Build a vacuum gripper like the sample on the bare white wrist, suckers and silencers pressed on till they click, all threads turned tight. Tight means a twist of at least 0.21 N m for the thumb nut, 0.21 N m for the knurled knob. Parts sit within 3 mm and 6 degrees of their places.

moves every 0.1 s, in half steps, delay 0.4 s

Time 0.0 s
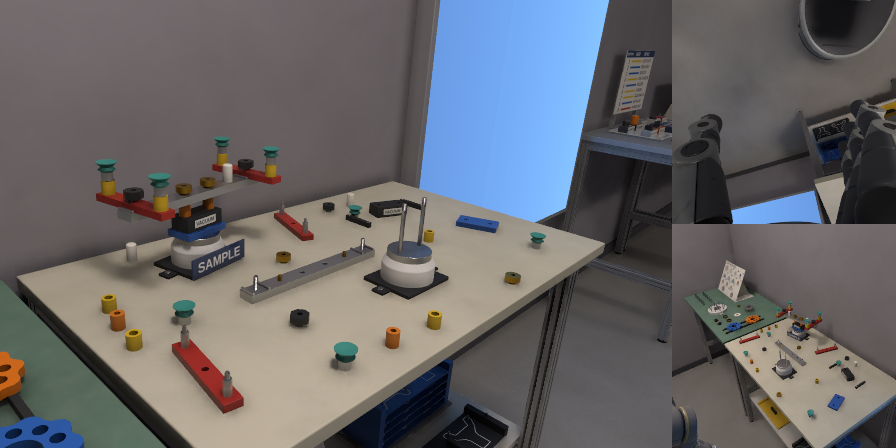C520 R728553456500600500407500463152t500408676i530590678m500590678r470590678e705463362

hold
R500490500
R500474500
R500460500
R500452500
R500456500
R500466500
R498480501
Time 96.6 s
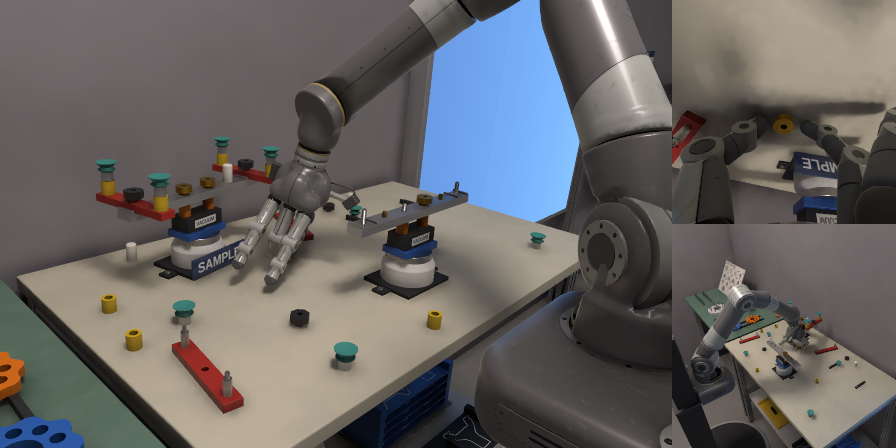C520 R483600486477597508466500406041t500467675i530622659m500531678r470625657e570475442

Rt500511500m500488500
Rt500512500m500488500
Rt500511500m500488500
Rt500511500m500495500
Rt500502499i500502498m500494498r500499501
Rt500505497i500499501m500488495r500494505
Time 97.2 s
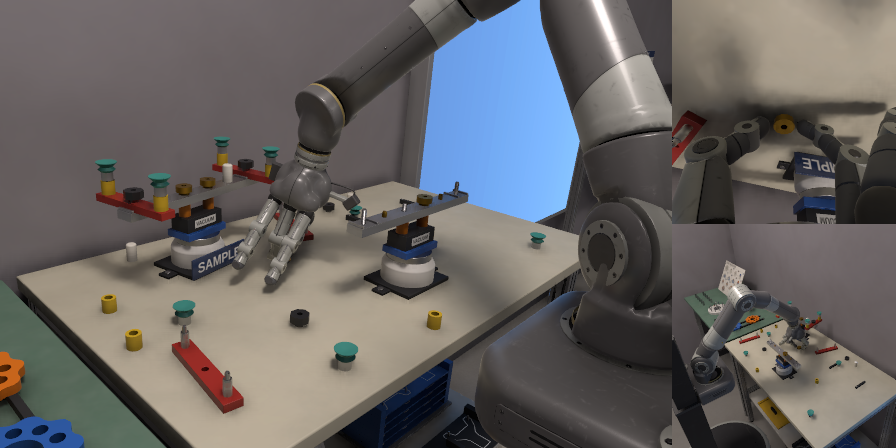C520 R483600487477597509466500406026t500474676i530622659m500523678r470625657e570475442

Rt500509495i500494505m500480491r500493506
R502498499i500492507m500482492r500493506
R507480496498506501500t500512496i500491507m500482493r500492506
R516458495500514500500t500510497i500492506m500486495r500492506
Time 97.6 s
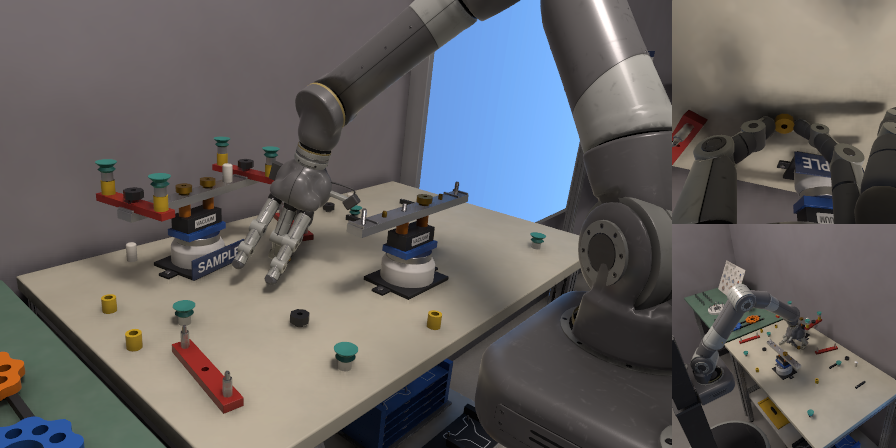C520 R483600487477597509466500406022t500476676i530621660m500521678r470622659e570475442

R531444489500524500500t500506499i500494504m500491498r500492506
R544442483500532500500m500491497r500492505
R552444481500536500500t500507498m500488496r500492505
R555446479499536498500t500509497m500486495
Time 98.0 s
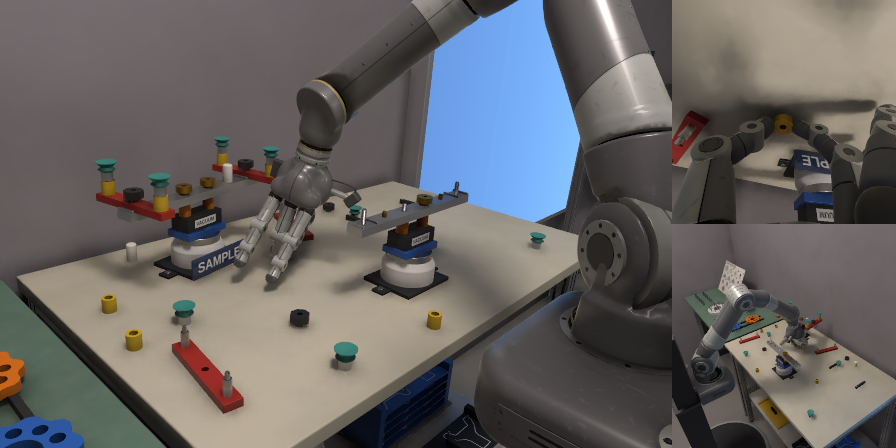C520 R485595486477597510461500408021t500476675i530611668m500520678r470614666e571472439

R557448478499536498500t500510496m500484494r500494503
R560450478499536498500t500511496m500483493
R561452477499538498500t500512496m500481493r500495502
R560452478499536498500t500511496r500495502
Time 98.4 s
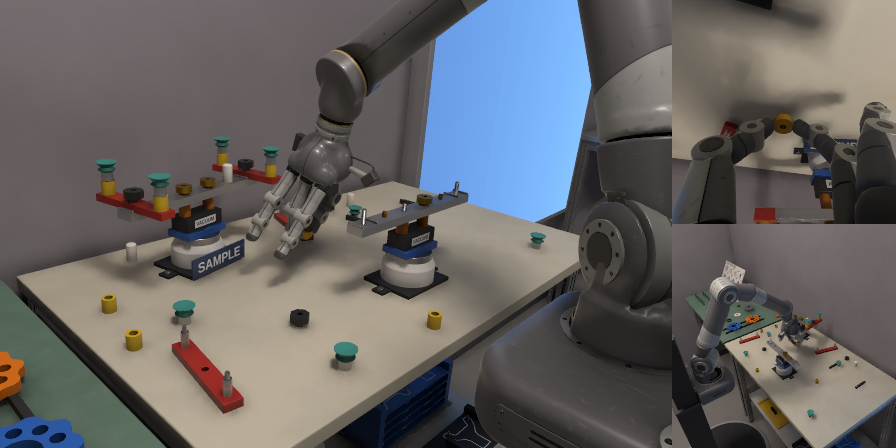C520 R497581481481597516436500423021t500476676i530604673m500520678r470605672e577462422

R560450478499536498500r500495502
R561450477497536499500r500496502
R560452478499536498500
R560454478499536498500
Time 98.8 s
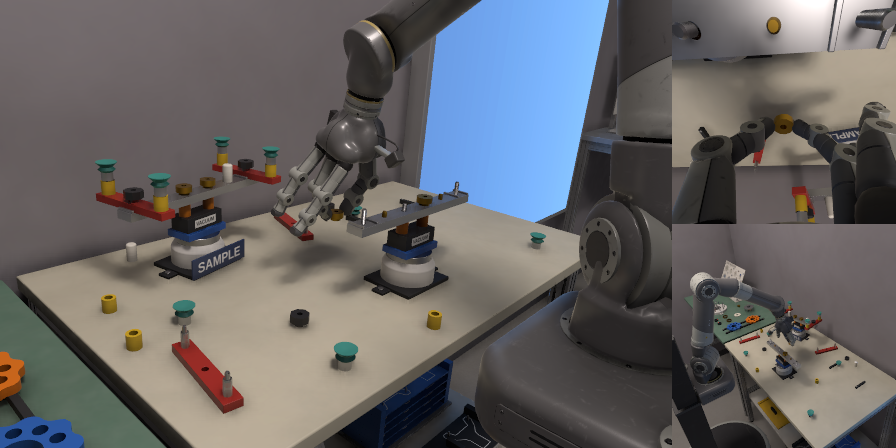C520 R511571476486597521417500444020t500476675i530604673m500520678r470598675e581456402

R557456478499536498500
R555464479499532498500
R547484484499526498500
R534506490499520498500
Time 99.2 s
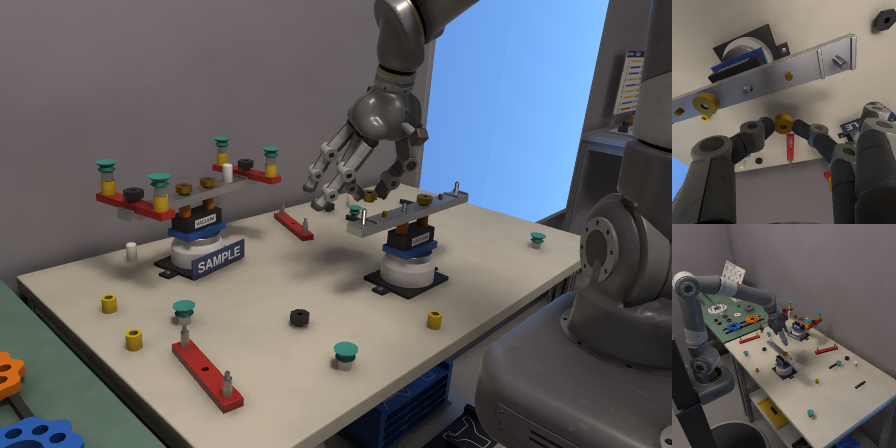C520 R523561472491597524406499466020t500476675i530604673m500520678r470595676e583455383

R518522495499514498500m500483493e492502495
R504524500499508498500t500509497i500504498m500484494
R500514500t500508497m500486495r500499500
R500504500t500505498m500491497
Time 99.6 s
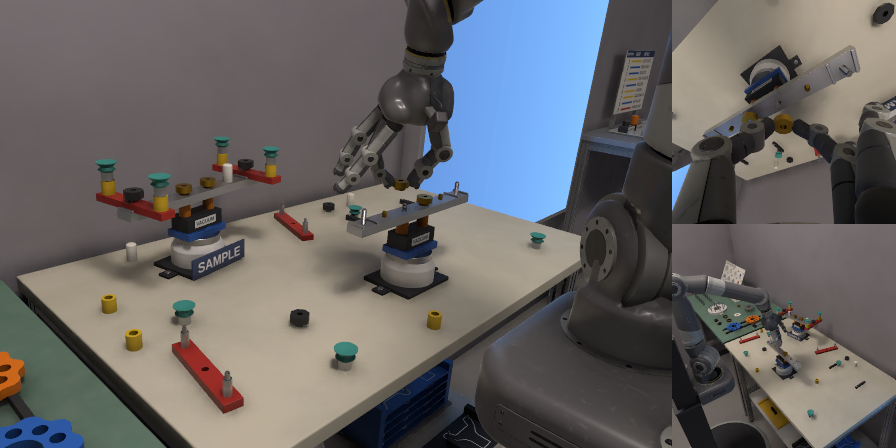C520 R533558468496597525401499486020t500476675i530604673m500520678r470595676e584456372

Rr500501499
Rr500503499
R500502500m500492497
R500506500
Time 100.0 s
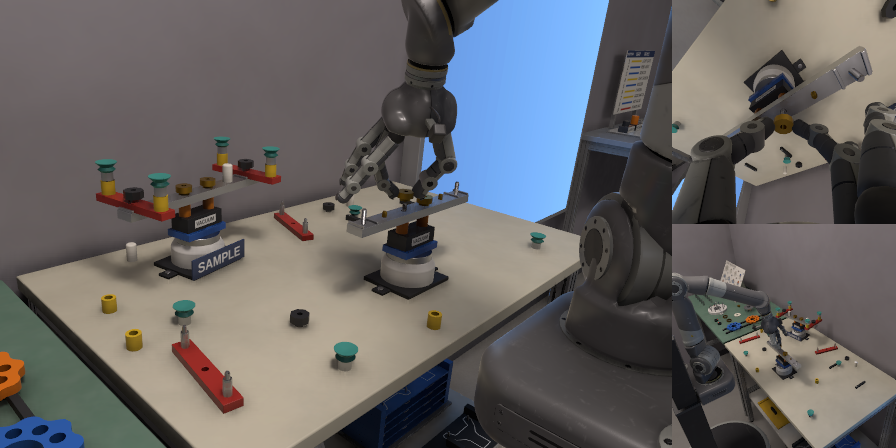C520 R533561468497597525401500489021t500476676i530607671m500520678r470594677e583456373

R500508500
R500510500
R500512500
R500512500
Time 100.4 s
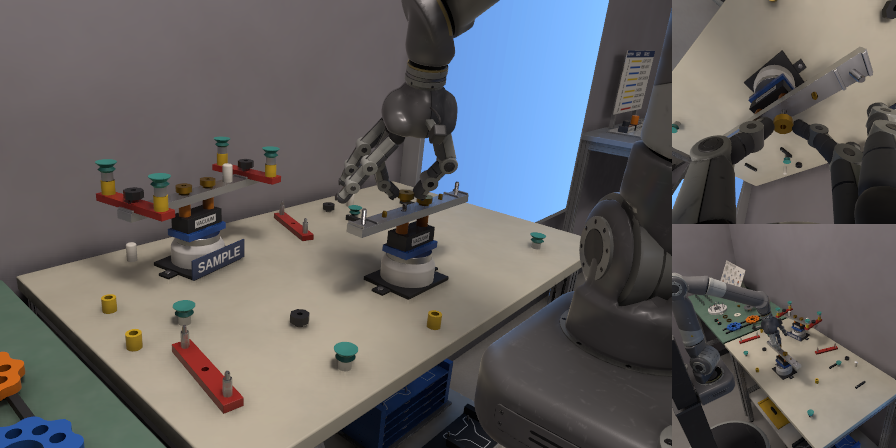C520 R533562468497597524401500489022t500476675i530608671m500521678r470597675e583456374

R501510502
R501508502
R500504500
Rm500490497r500501499
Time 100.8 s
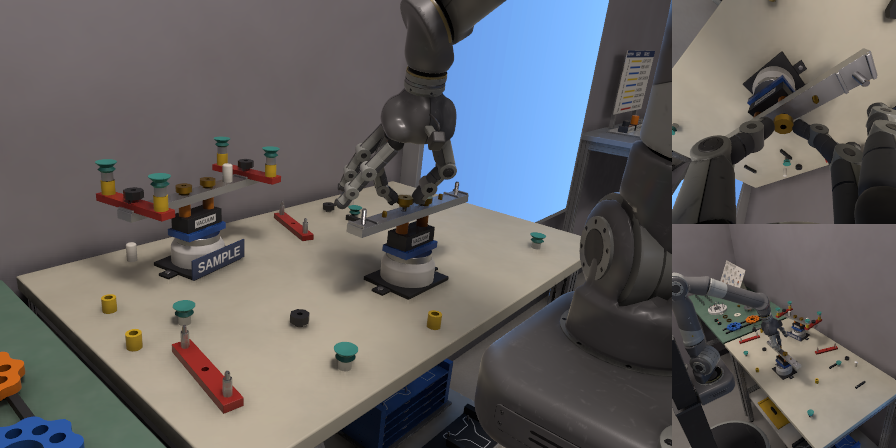C520 R533564468497597524401500489022t500476675i530608670m500521678r470597675e583456375

Rt500507498i500499501m500489496r500499500
R500502500t500508498m500487496
R500502500498508501500t500510497m500484495
R500502500498526501500t500511497i500501499m500483494r500499501
R498502501500544500500t500512496i500501499m500482493
R498502501500556500500r500499501
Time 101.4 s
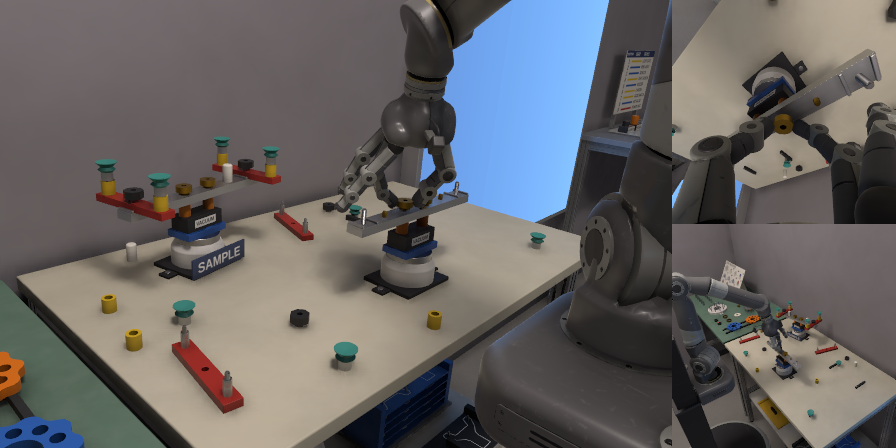C520 R533565468497597525401500489021t500476675i530607671m500520678r470596675e583456376

R498502501500558500500i500497501
R498502501500554500500i500496502r500499500
R498502501500542500500i500495503
R498502501500522500500i500494503
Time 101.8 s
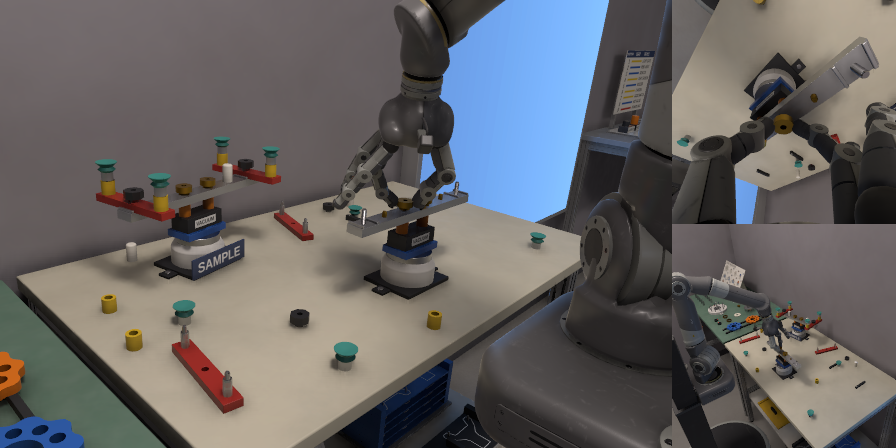C520 R533565468504597524402499519020t500476675i530607670m500520678r470596676e582455379

hold
hold
Rt500510497i500498501m500485495
Rt500504499i500501500m500493498
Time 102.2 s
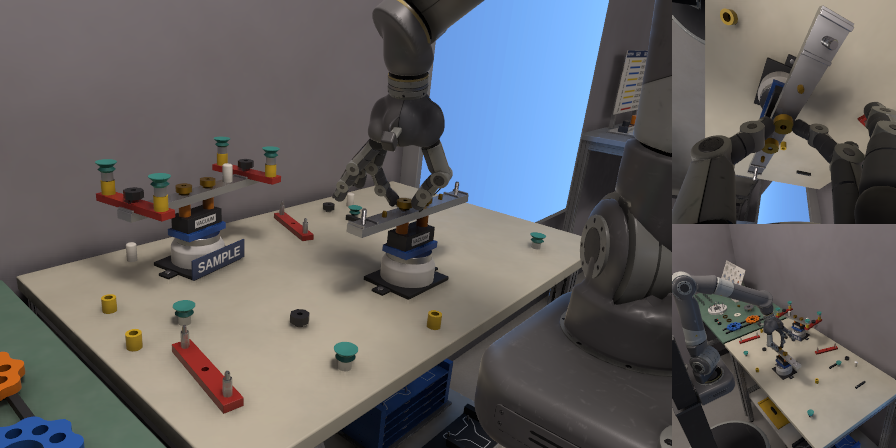C520 R533565468511597522412499547020t500476675i530602673m500520678r470594676e581455384

R500502500497500499500t500499500m500501500
Rt500498500m500502500
Rt500497500m500503500
R500500500498500501500t500496500m500504500
R498500504488500508500t500491500i500510494m500510500r500512494
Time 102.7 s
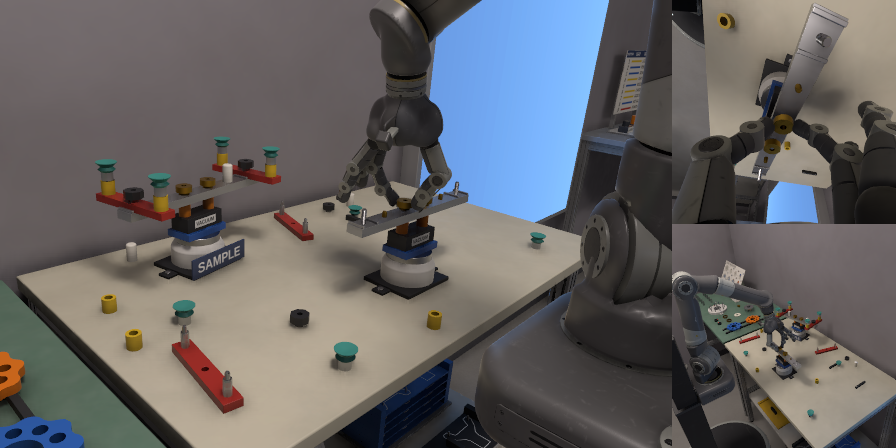C520 R533565468511597521412500547022t500476676i530600675m500521678r470594676e581455384

R495500508477500512500t500493500i500514491m500508500r500520489
R495502510474500515500i500514491r500520488
R495502510475500513500i500513490r500518488
R498500504484500508500i500512490r500512491
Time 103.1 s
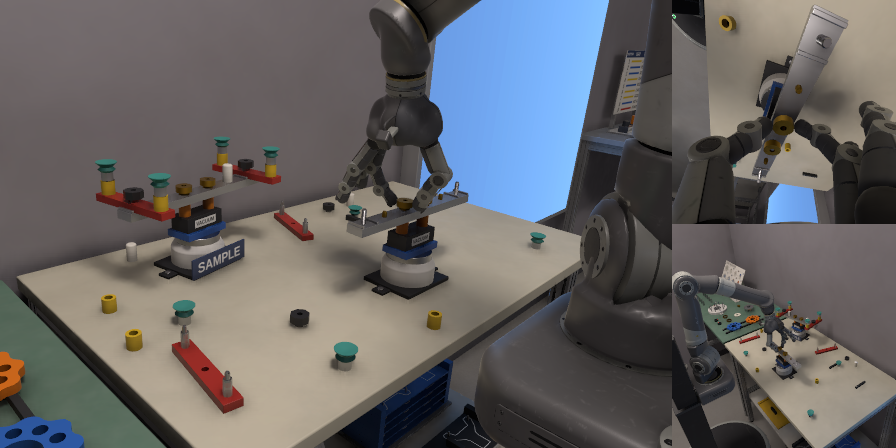C520 R533565468509598517412500547031t500471676i530601674m500526678r470596675e582455386

Ri500510492r500508493
Rr500503497
Rr500504496
R498500501r500503497
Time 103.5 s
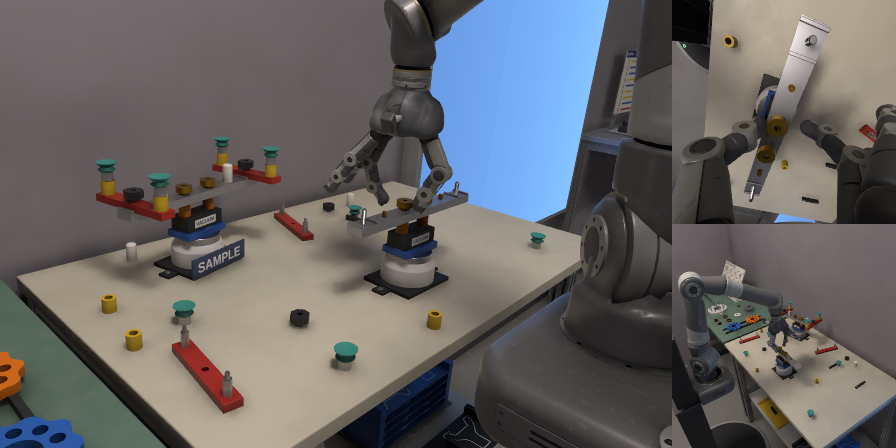C520 R532566470500600500412500547042t500466676i530618662m500531678r470621660e583455396

R490500495
R479500490r500503497
R475500487r500503497
R473500491r500503497
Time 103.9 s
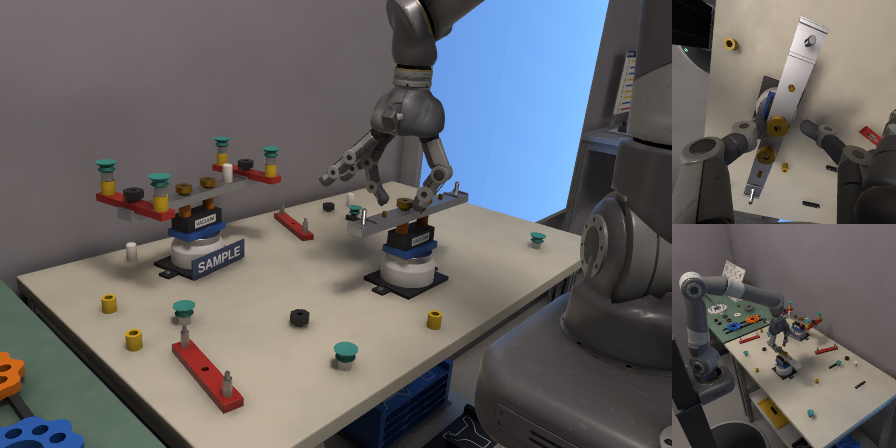C520 R532566470500600500412500547042t500466676i530625657m500531678r470620661e583455396

R473500498t500504500r500506495
R474500507r500507494
R475500513t500506499
R480500520501500502500t500507499
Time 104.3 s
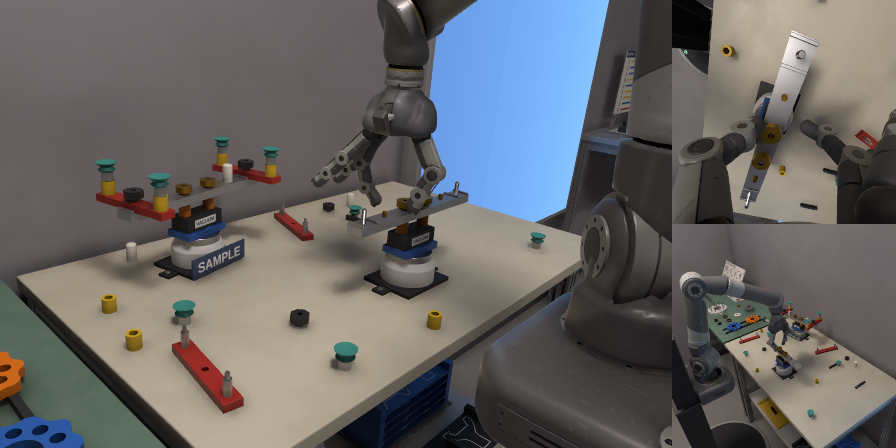C520 R527566467500600500412500547045t500463676i530625657m500531678r470618663e583456397

R487500528t500508499
R494502528
R502500532t500504499
R508500531e509504525
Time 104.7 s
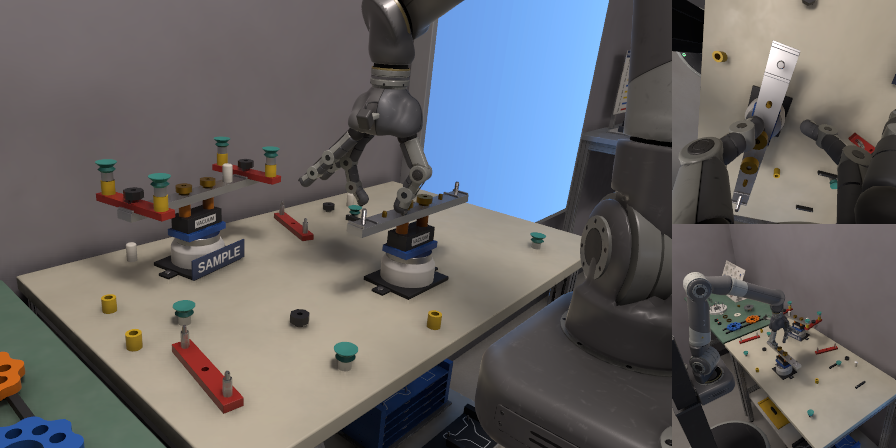C520 R522566470500600500412500548042t500466676i530625657m500531678r470624657e582456402

R515500524t500497500e509504518
R519500519t500496501
R520502513t500494501
R524502508t500492502
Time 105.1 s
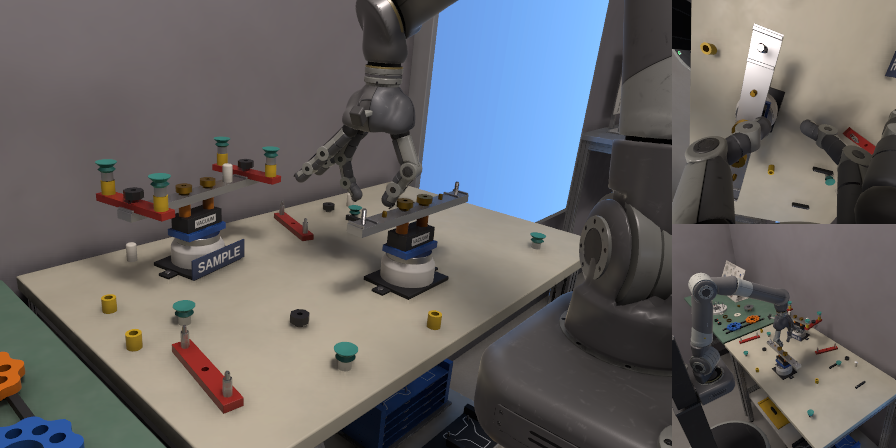C520 R522566475500600500412500548036t500472675i530625657m500531678r470625657e583457408

R527502502t500491502
R529500493t500490502
R526502485t500489502
R522502479t500488502
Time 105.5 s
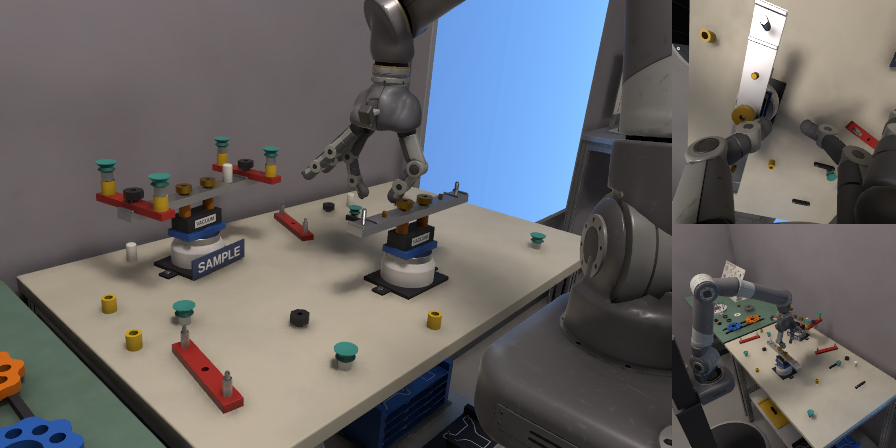C520 R526566478500600500412500547035t500473674i530625657m500531678r470625657e584458408

R514500474t500489502
R508500471
R500500471
R495500474t500501500
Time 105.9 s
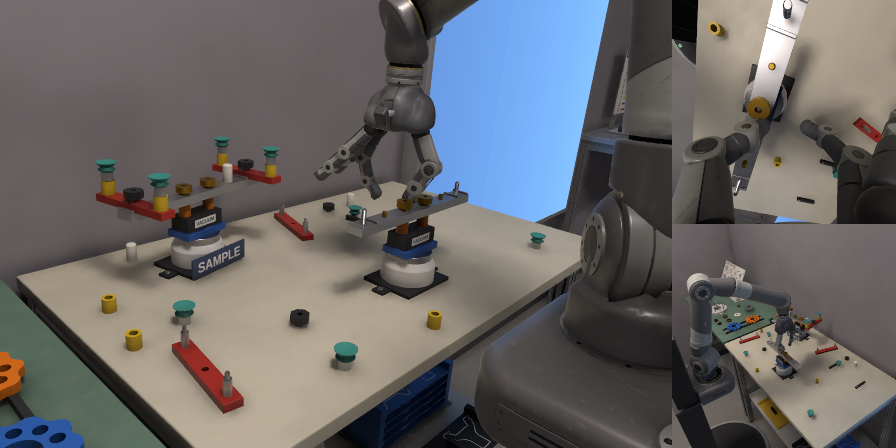C520 R531566477500600500412499547042t500466676i530625657m500531678r470625657e584456403

R490500478t500505499
R486500483t500506499
R480500487
R476500492t500505499
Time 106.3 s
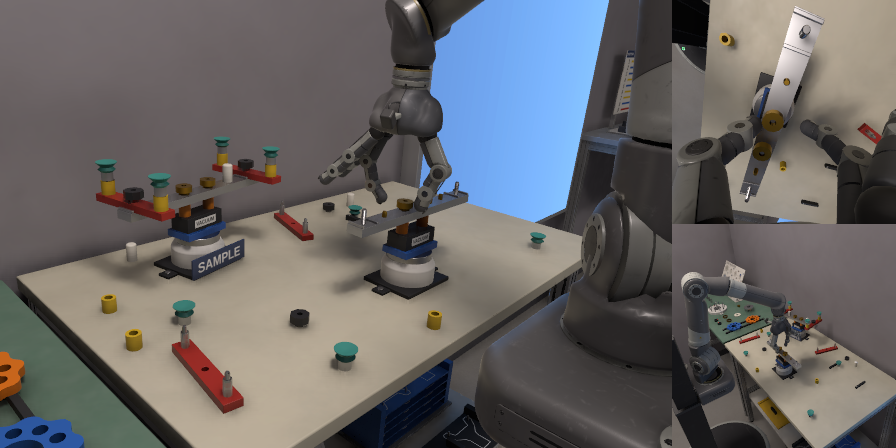C520 R531566470500600501412499547048t500460677i530625657m500531678r470625657e583456397

R476500499t500505499
R475500506t500506499
R477500512t500507499
R480500520
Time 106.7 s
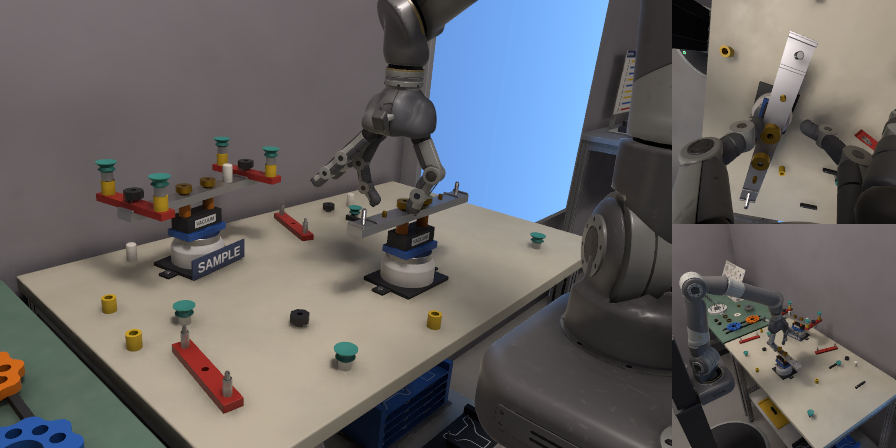C520 R526566467500600500412500548045t500463676i530625657m500531678r470625657e583456397

R486500526t500507499
R493500530
R502500532t500503499
R508500528
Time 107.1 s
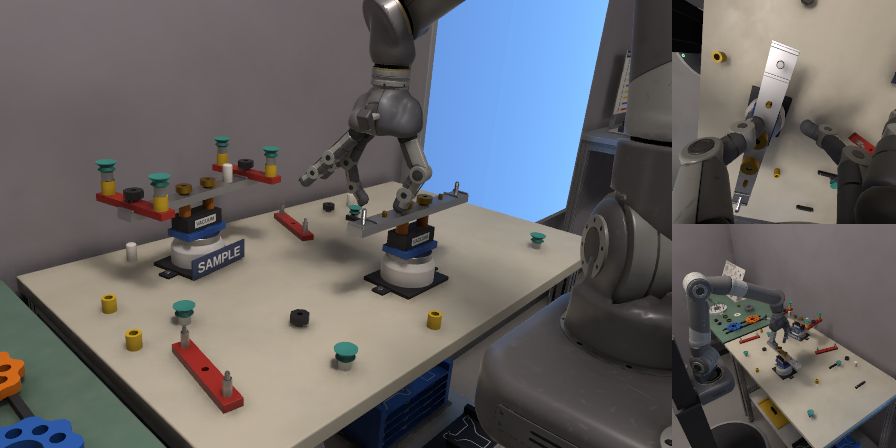C520 R521566469500600500412500548042t500466676i530625657m500531678r470625657e583456402

R515500524t500498500
R519500521t500496501
R522500516t500495502
R525502510t500493502
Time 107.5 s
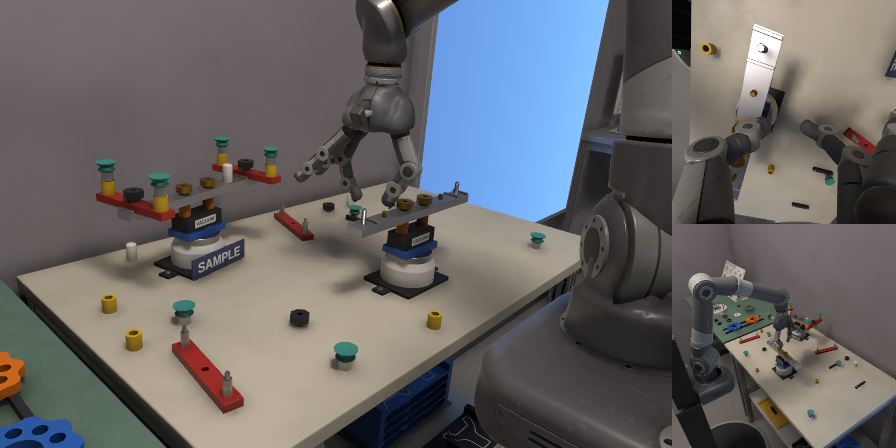C520 R521566474500600500412500548036t500472675i530625657m500531678r470625657e583457408

R527502502t500492502
R527502494t500491502
R526502485t500489502
R524502478t500488502
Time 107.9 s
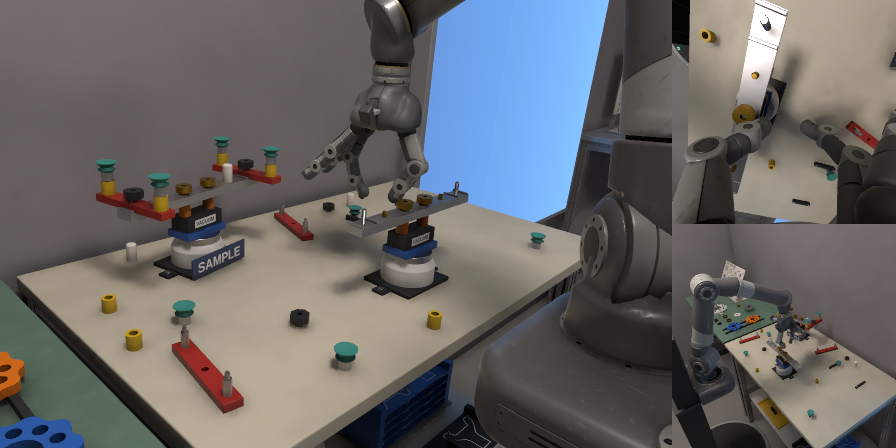C520 R526565478500600500412500547036t500472675i530625657m500531678r470625657e584457408

R516502473t500488502
R508502469
R502500473
R498500478t500499500
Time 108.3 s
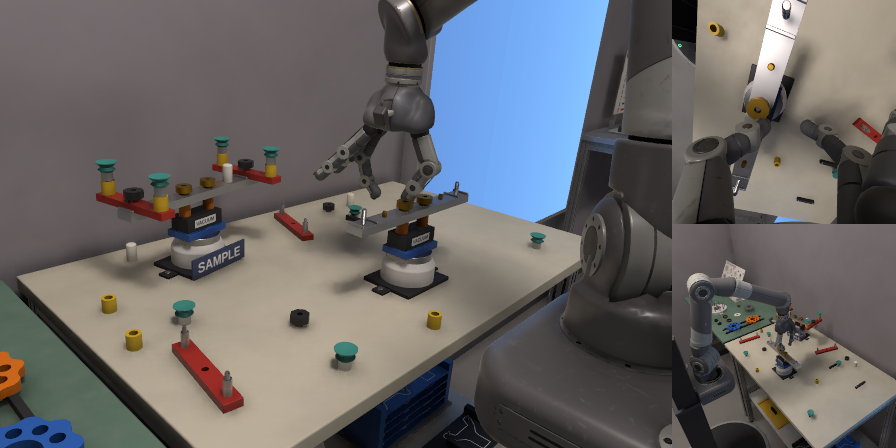C520 R530566477500600501412499547040t500468675i530625657m500531678r470625657e584456403

R497500488t500504500
R500500496t500506499
hold
Rt500504499
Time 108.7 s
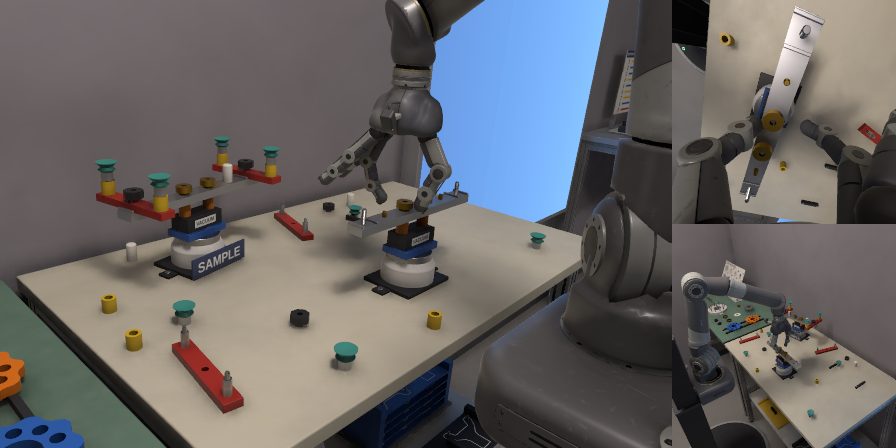C520 R531566471500600501412499547048t500460677i530625657m500531678r470625657e583456397

R499500498t500504499
R493500493
R484498486t500504499
R477498486t500505499
R475500490
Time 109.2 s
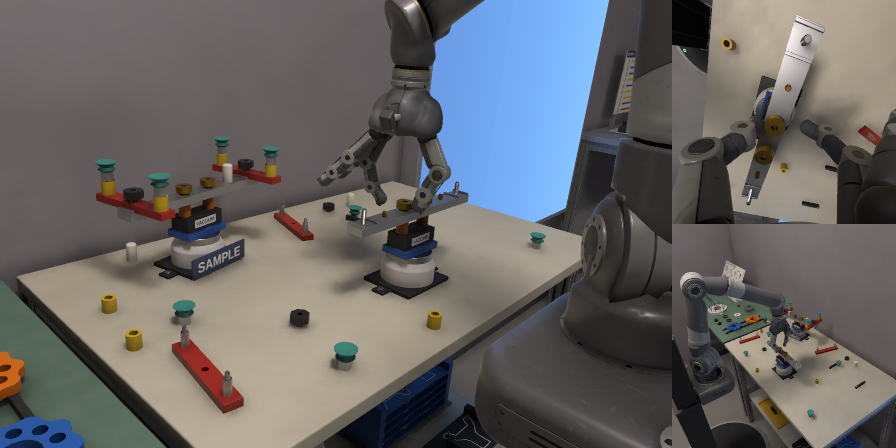C520 R531566470500600500412500548044t500464676i530625657m500531678r470625657e583456397

R473500498t500506499
R473500506
R475500513t500507499
R481500522
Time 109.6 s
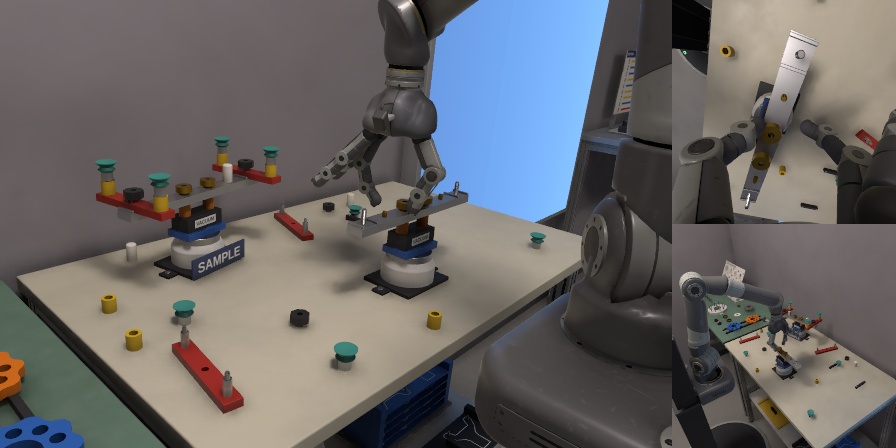C520 R527566467500600500412500548044t500464676i530625657m500531678r470625657e583456397

R486500526t500506499
R493498530
R502500529
R507500529t500499500
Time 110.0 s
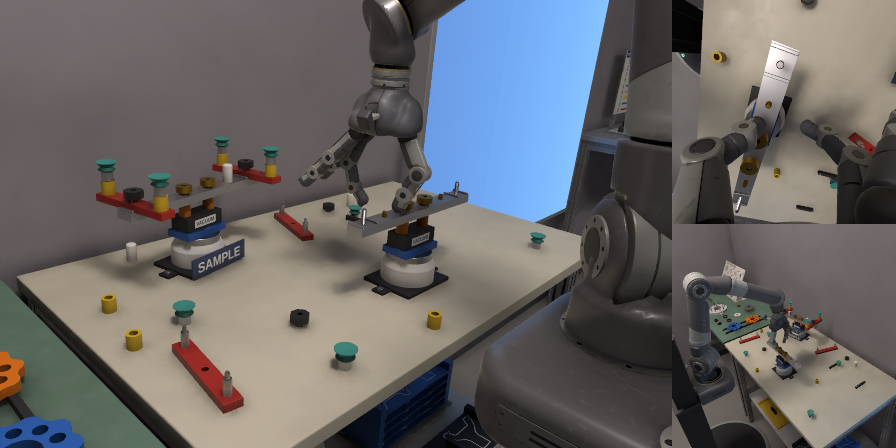C520 R522566469500600500412500548040t500468676i530625657m500531678r470625657e583456402

R512502523t500497501
R517502520t500496501
R523500514t500494501e510500505
R524500508t500493501e511498498
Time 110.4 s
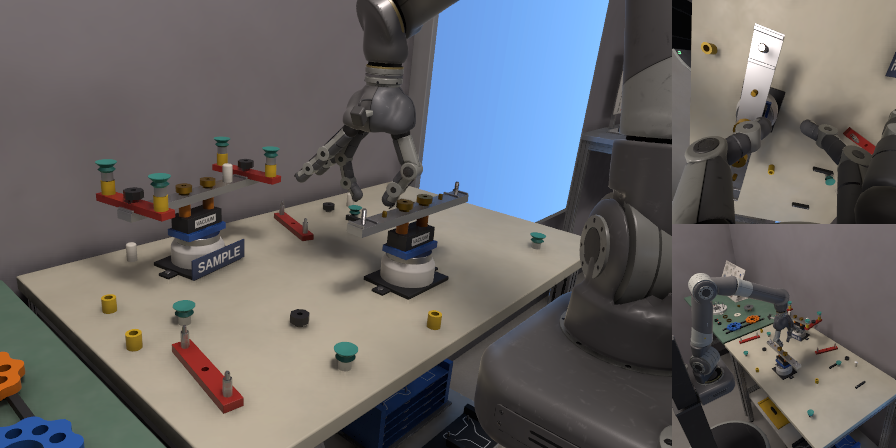C520 R521566474500600500412500548036t500472675i530625657m500531678r470625657e583457408

R527500502t500492502e504498488
R527502494t500490502e501496480
R525502487t500489502e498496475
R522502479t500488502
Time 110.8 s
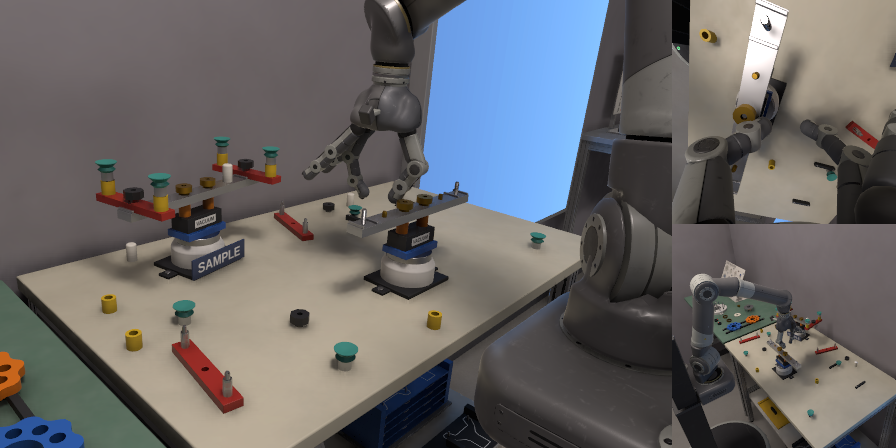C520 R525566478500600500412500548036t500472674i530625657m500531678r470625657e585457409

R514500474
R508500471t500493501
R500500474
R496500476t500499500
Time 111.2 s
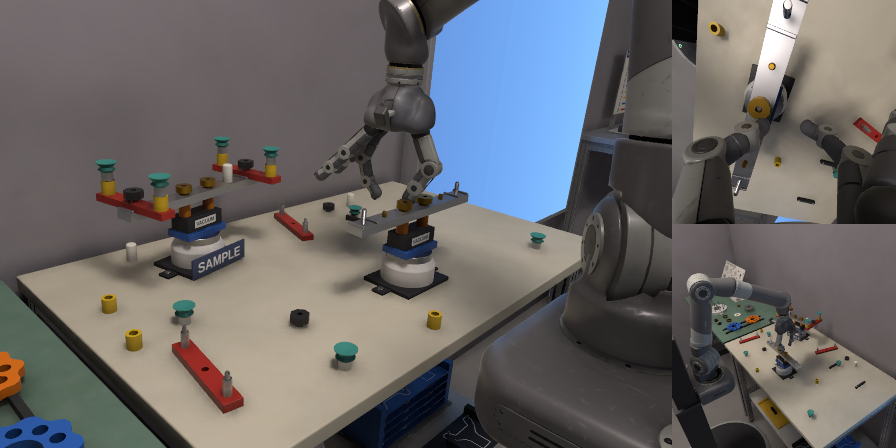C520 R531566477500600500412499547042t500466676i530625657m500531678r470625657e585457403

R496500486t500504500
Rt500506499
hold
Rt500505499
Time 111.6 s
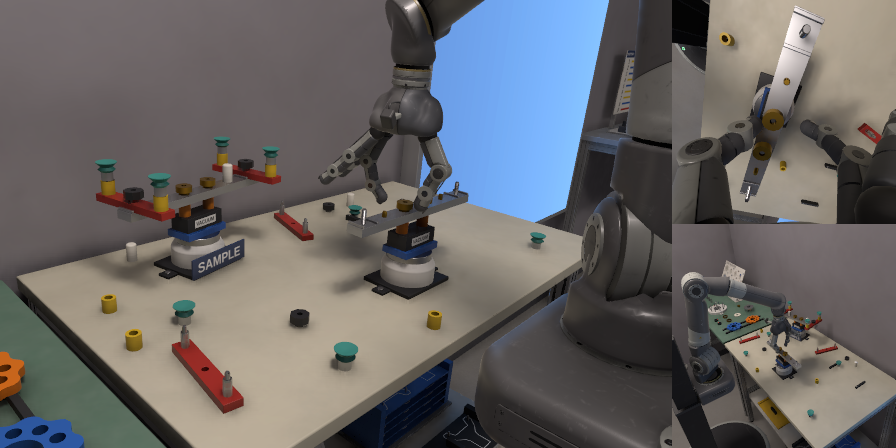C520 R531566471500600501412499547048t500460677i530625657m500531678r470625657e583456397

R499500498
R493500493t500505499
R484500486t500505499
R477500486t500506499
R475498490
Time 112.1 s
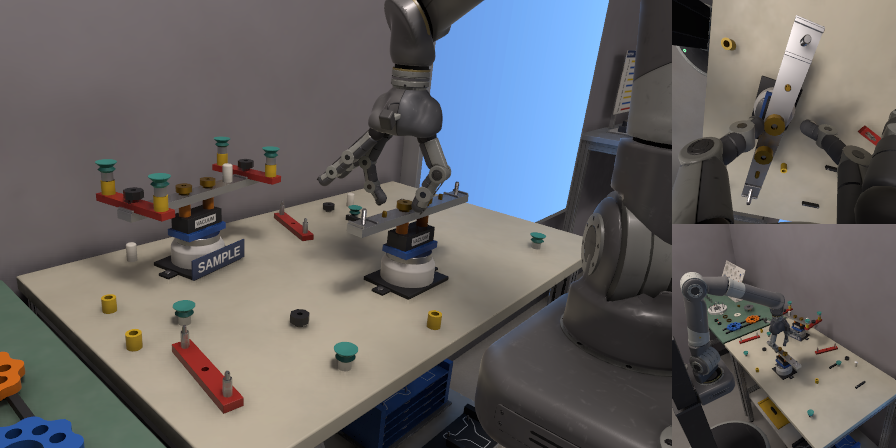C520 R531566470500600500412500547045t500463676i530625657m500531678r470625657e583456397

R474498500t500507499
R474500507
R475500513t500508499
R480500520
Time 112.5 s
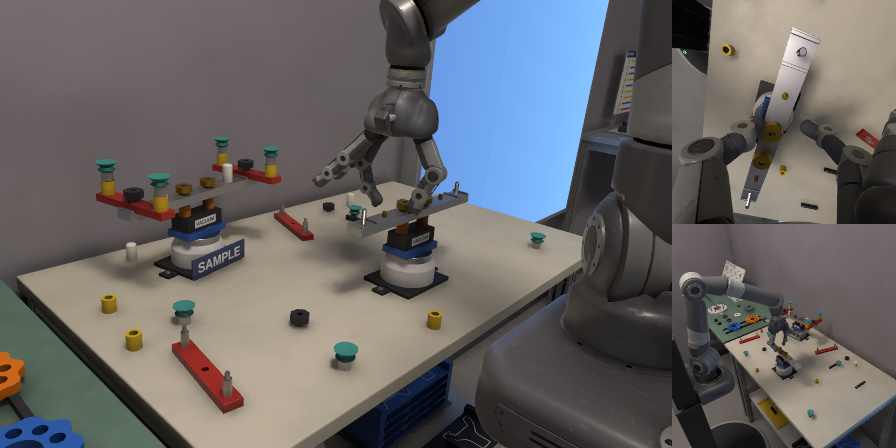C520 R528566468500600500412500548044t500464676i530625657m500531678r470625657e583456397

R486500526
R493500530
R500500529
R506500527t500499500
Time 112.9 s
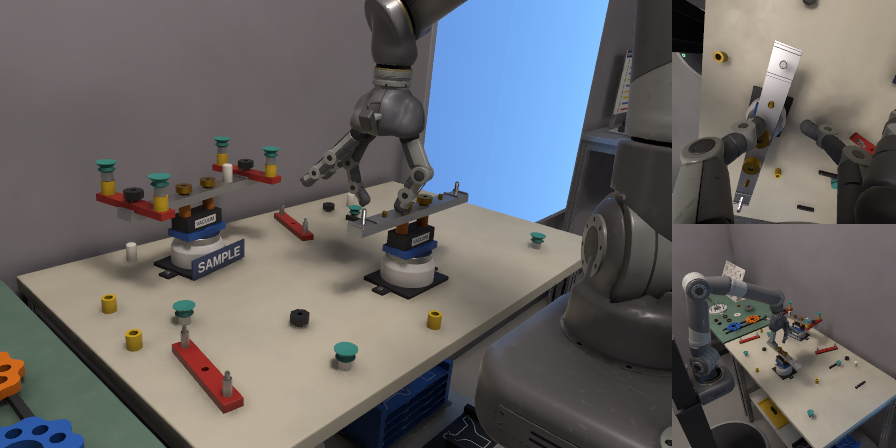C520 R522566469500600500412500548041t500467676i530625657m500531678r470625657e583456402

R512502523t500497500
R517500520t500496500
R520500513500500500500t500495501
R523500506t500494501
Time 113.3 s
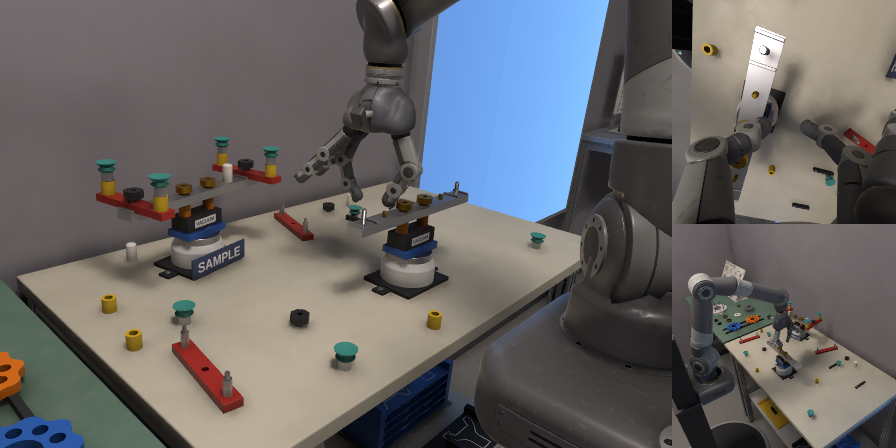C520 R521566474500600500412500548036t500472675i530625657m500531678r470625657e584458408

R526500500t500492502
R526500493t500491502
R524502485t500490502
R520502480t500489502
